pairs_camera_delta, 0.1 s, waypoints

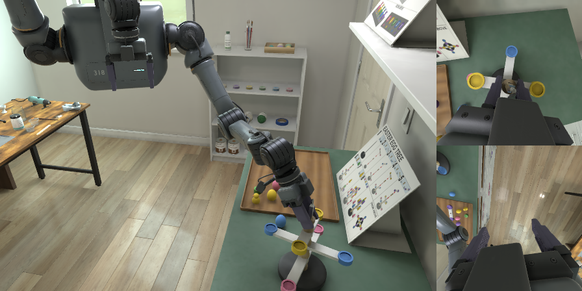R -244 -175 939, 1 88 48, -99 9 -14, 94. L 248 202 891, 46 87 16, -53 41 -74, 32. Base. Camera 816, -1 -88 -48

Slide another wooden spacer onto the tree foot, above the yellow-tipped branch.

R: position x=+0 y=+0 z=+0 | L: position x=+0 y=+0 z=+0 rotation rx=-0.1 ry=+0.0 rz=+0.0 grip=+9 | base forward=+0 left=+0 turn_left=+0.0
